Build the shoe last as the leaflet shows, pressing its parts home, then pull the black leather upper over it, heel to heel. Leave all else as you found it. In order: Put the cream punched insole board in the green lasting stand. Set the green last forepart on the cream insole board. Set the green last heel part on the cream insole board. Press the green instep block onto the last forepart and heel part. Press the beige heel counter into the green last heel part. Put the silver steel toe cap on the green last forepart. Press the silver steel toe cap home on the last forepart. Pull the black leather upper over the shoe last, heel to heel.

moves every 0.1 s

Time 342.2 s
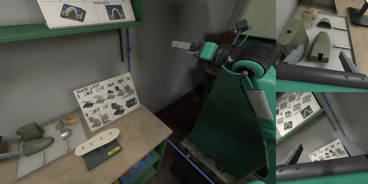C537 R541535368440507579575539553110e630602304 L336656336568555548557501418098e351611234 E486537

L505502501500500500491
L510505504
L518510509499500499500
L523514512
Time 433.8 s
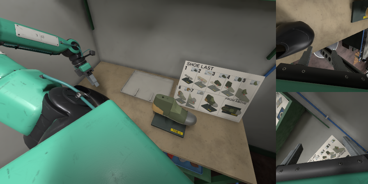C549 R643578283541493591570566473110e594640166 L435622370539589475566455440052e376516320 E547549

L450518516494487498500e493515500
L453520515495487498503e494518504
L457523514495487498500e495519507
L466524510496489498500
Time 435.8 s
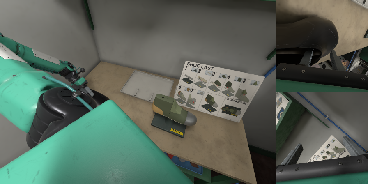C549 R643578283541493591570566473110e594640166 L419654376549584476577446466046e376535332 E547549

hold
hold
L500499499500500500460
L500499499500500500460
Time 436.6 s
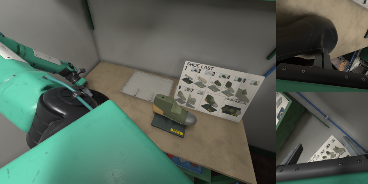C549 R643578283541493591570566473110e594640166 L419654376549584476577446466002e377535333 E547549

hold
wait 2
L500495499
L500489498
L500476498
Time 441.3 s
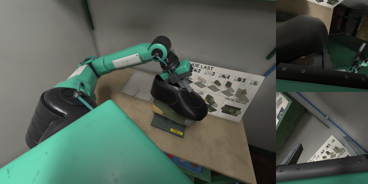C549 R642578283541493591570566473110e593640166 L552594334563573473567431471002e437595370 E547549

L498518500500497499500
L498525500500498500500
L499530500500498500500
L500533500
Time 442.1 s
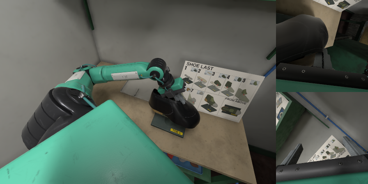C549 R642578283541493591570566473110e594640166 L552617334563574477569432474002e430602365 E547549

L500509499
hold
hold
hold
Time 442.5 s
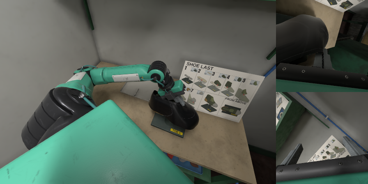C549 R642578283541493591570566473110e593640166 L553619334563575477570433473002e430603365 E547549

hold
L500500499500500501500
L500503499
L501504499501500502500
L500505499501500502500
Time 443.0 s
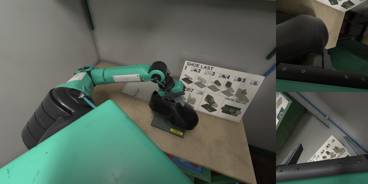C549 R642578283541493591570566473110e593640166 L553620334561576477571435473002e431604365 E547549

L500504499501500503500
L500505499501500503500
L501505499501500502500
L500505499501500502500
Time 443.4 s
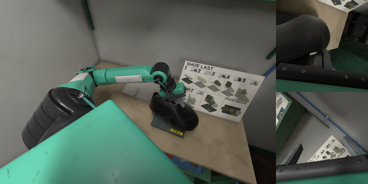C549 R642579283541493591570566473110e593640166 L553623334558578478573438472002e433604365 E547549

L500504499501500502500
L500504499501500502500
L500504499501500502500
L500504499501500502500
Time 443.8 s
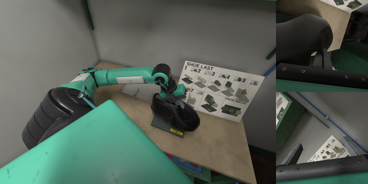C549 R642578283541493591570566473110e593640166 L554625334556580479575440471002e435605365 E547549

L500504499501500502500
L499504499501500502500
L499504499
L500504499501500502500
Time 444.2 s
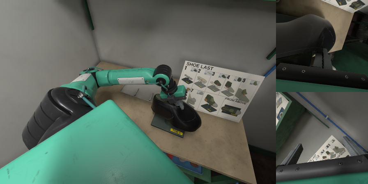C549 R642579283541493591570566473110e593640166 L554627334554582480576442470002e436606365 E547549

L500504499
L500504499501500502500
L499499499500500500500
hold
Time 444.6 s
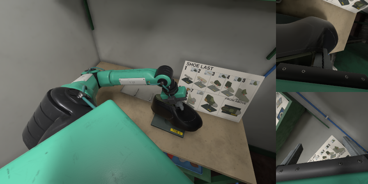C549 R642579283541493591570566473110e593640166 L554628334552583481577444470002e437606365 E547549

hold
hold
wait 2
L500499499500500500511
L501497498
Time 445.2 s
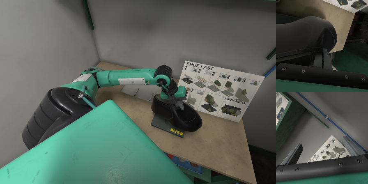C549 R642578283541493591570566473110e593640166 L554628334553582480577443470010e437606365 E547549

L503496498
L502497498
L501497499
L498496499
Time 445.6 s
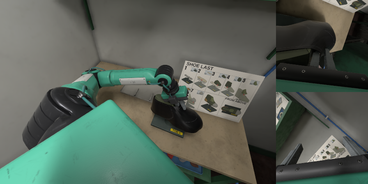C549 R642579283541493591570566473110e593640166 L555627333553583480577444470013e438607365 E547549

L496492500
L492486502
L489478503501500500516
L486469504
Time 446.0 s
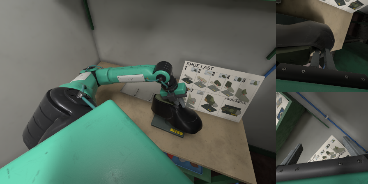C549 R642578283541493591570566473110e593640166 L552622334553582481577443470021e436604366 E547549

L486462504500500500540
L488456504500500500540
L490456503500500501530
L493464501
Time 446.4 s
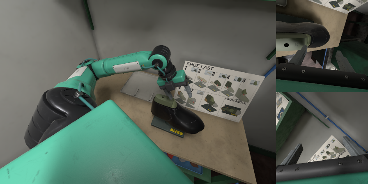C549 R642578283541493591570566473110e594640166 L547605336553583481577444470080e436596370 E547549

L496476500
L498488499
hold
hold
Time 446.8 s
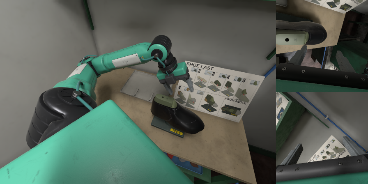C549 R642579283541493591570566473110e593640166 L546598337553583481577444470080e437593371 E547549

hold
hold
hold
hold
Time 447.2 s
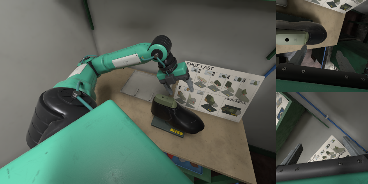C549 R642578283541493591570566473110e593640166 L546599337553583481577444470080e437593371 E547549

hold
hold
hold
hold
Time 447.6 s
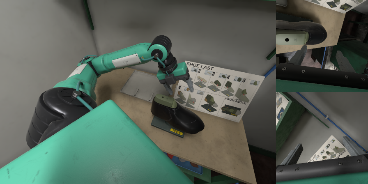C549 R642578283541493591570566473110e593640166 L546599337553583481577444470080e437593371 E547549

done
